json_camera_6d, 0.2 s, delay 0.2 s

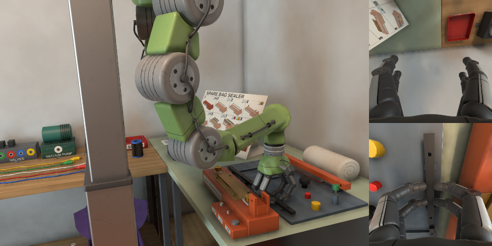R 274 235 956, 6 97 22, -95 12 -29, 12, tips 19 -14 131, 18 14 131, -18 13 131, -18 -14 131. L -139 -211 1637, 3 89 46, -99 10 -13, 126, tips 18 74 147, 18 -74 147, -18 -74 147, -18 74 147. Base. Camera 472, -6 -97 -22
{"right": {"position": [0.274, 0.235, 0.956], "rotation": [0.313, 0.192, -0.930, -0.948, 0.121, -0.294], "gripper": 0.012, "thumb": [0.019, -0.014, 0.131], "index": [0.018, 0.014, 0.131], "middle": [-0.018, 0.013, 0.131], "ring": [-0.018, -0.014, 0.131]}, "left": {"position": [-0.139, -0.211, 1.637], "rotation": [0.159, 0.451, -0.878, -0.987, 0.100, -0.127], "gripper": 0.126, "thumb": [0.018, 0.074, 0.147], "index": [0.018, -0.074, 0.147], "middle": [-0.018, -0.074, 0.147], "ring": [-0.018, 0.074, 0.147]}, "base": [0.000, 0.000, 0.000]}

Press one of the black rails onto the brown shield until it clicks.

{"right": {"position": [0.274, 0.228, 0.955], "rotation": [0.313, 0.192, -0.930, -0.948, 0.121, -0.294], "gripper": 0.000, "thumb": [0.019, -0.007, 0.125], "index": [0.018, 0.000, 0.123], "middle": [-0.018, 0.000, 0.122], "ring": [-0.018, 0.001, 0.122]}, "left": {"position": [-0.138, -0.211, 1.637], "rotation": [0.159, 0.451, -0.878, -0.987, 0.100, -0.127], "gripper": 0.126, "thumb": [0.018, 0.074, 0.147], "index": [0.018, -0.074, 0.147], "middle": [-0.018, -0.074, 0.147], "ring": [-0.018, 0.074, 0.147]}, "base": [0.000, 0.000, 0.000]}
